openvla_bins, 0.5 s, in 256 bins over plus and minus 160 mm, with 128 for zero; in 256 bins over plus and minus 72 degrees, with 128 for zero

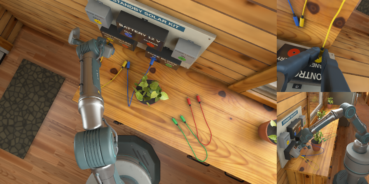R -157 -226 1074, 10 -29 95, -93 -38 -2, 11. Base. Camera 1154, 0 -14 -99

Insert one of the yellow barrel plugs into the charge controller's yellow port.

130 122 129 128 128 128 0 128 128 128
